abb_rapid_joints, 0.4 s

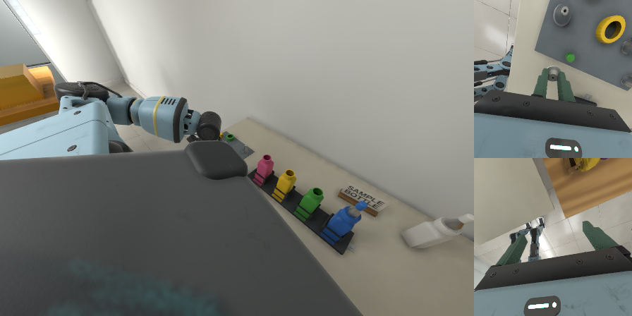R joints 122 80 -86 129 -80 100 -130, 352 -363 251, 0 -1 -100, 0 -100 1, 110. L joints 120 103 -119 132 74 -76 -37, 268 453 70, -1 1 -100, 93 36 0, 19. Torso joints 446. Base. Head 58 47. Camera 132 68 560, 36 59 -73, 85 -52 0
T_ROB_R: MoveAbsJ [122.2,80.0,-85.7,129.3,-79.7,100.2,-129.8], vmax, fine, tool0;
T_ROB_R: g_MoveTo 110.0;
T_ROB_L: MoveAbsJ [119.7,103.1,-118.8,132.3,73.8,-76.4,-37.5], vmax, fine, tool0;
T_ROB_L: g_MoveTo 19.1;
Set_torso [446.4];
Set_base [0.0,0.0,0.0];
Set_head [58.4,46.5];

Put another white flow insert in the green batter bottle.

T_ROB_L: MoveAbsJ [121.3,85.8,-113.8,133.8,80.3,-79.6,-12.8], vmax, fine, tool0;
T_ROB_L: g_MoveTo 13.2;
Set_base [0.1,0.0,0.0];
